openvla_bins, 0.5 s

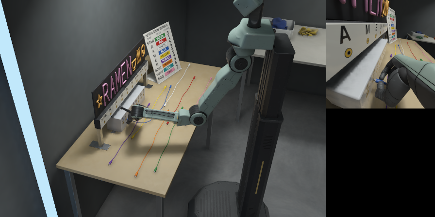R -210 76 2295, -42 59 69, 38 -57 73, 0, tips 22 42 129, 24 68 131, 8 53 78, -14 50 70. Base. Camera 2305, 0 -81 -59

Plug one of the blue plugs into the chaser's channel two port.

122 126 128 128 128 128 0 129 137 123 130 119 123 128 129 126 128 129 126 128 128 128
